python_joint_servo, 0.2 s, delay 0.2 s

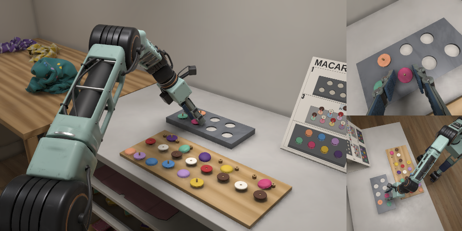R joints -14 58 5 59 -41 45 -109, 788 108 847, 48 -27 -83, -50 -87 0, 43. Torso joints 275. Camera -259 -383 1421, 78 43 -44, 47 -88 -3
arm.servo_j([-0.244, 1.015, 0.088, 1.036, -0.708, 0.784, -1.909])
arm.gripper.move(0.043)
torso.move(0.275)

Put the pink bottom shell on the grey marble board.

arm.servo_j([-0.235, 0.912, 0.095, 1.159, -0.713, 0.756, -1.918])
